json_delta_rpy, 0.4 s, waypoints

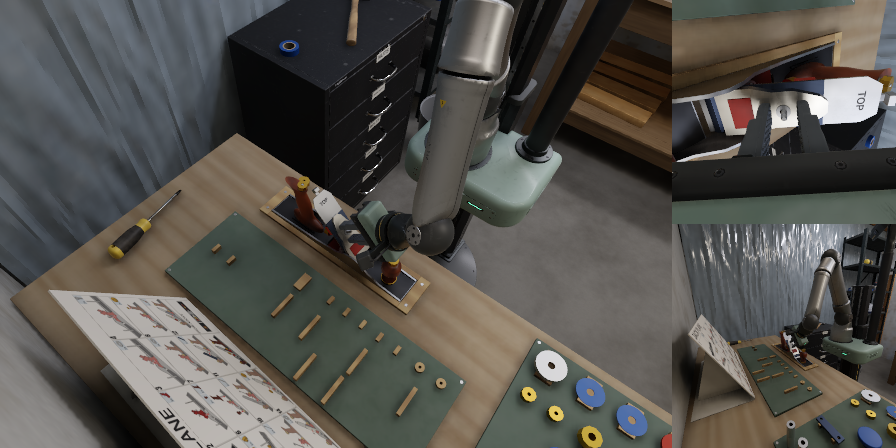R 426 -39 898, -3 -70 -71, 0 -71 70, 24. Base. Camera 846 237 1639, -46 -34 -82, -62 78 3

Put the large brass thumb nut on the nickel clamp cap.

{"arm": {"position": {"x": 0.7, "y": 14.3, "z": 19.0}, "rotation": {"roll": -0.2, "pitch": -0.2, "yaw": 0.2}, "grip": 0.18}, "base": {"forward": 0.0, "left": 0.5, "turn_left": 0.0}}
